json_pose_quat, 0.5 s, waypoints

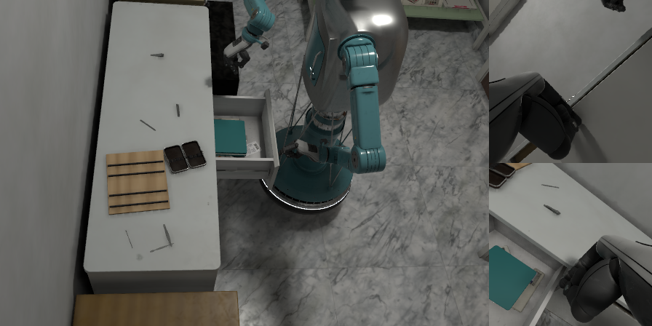R 427 35 265, -17 16 -97, 98 0 -18, 0, tips 21 44 80, 18 48 125, 6 44 75. L 261 296 107, 83 0 -56, -56 0 -83, 0, tips 21 -44 80, 17 -47 124, 6 -44 74. Base. Camera 661 1360 1598, -14 -56 -82, -99 7 13
{"right": {"position": [0.427, 0.035, 0.265], "rotation": [0.120, -0.708, -0.695, 0.004], "gripper": 0.000, "thumb": [0.021, 0.044, 0.080], "index": [0.018, 0.048, 0.125], "middle": [0.006, 0.044, 0.075]}, "left": {"position": [0.261, 0.296, 0.107], "rotation": [0.330, -0.624, 0.625, -0.332], "gripper": 0.000, "thumb": [0.021, -0.044, 0.080], "index": [0.017, -0.047, 0.124], "middle": [0.006, -0.044, 0.074]}, "base": [0.000, 0.000, 0.000]}

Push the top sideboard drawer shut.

{"right": {"thumb": [0.021, 0.045, 0.081], "index": [0.018, 0.047, 0.124]}, "left": {"position": [0.337, 0.296, 0.107], "rotation": [0.330, -0.624, 0.626, -0.331], "thumb": [0.021, -0.045, 0.080], "index": [0.017, -0.048, 0.125], "middle": [0.006, -0.043, 0.075]}}
